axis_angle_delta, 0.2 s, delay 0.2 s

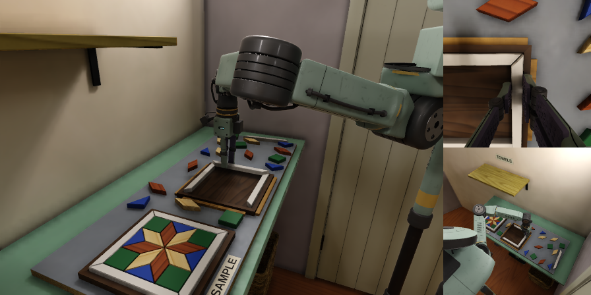R 660 -67 806, 0 0 -100, 0 -100 0, 16. Base. Camera 371 670 1164, 36 -86 -37, -92 -39 2

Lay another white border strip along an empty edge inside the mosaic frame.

position: 0.0 0.0 -0.7; gripper: 0.9
